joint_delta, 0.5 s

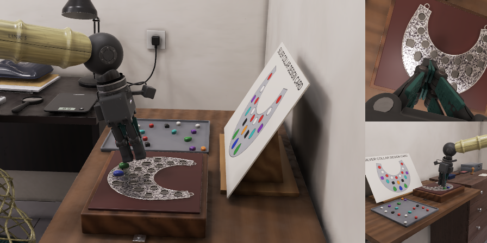R joints 133 51 45 102 -74 -64 30, 792 -342 931, 25 4 -97, 17 -99 0, 0. Torso joints 483. Base. Camera 1123 -1292 1380, -21 91 -35, 97 23 1

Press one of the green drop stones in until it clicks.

R494500494502495511502500
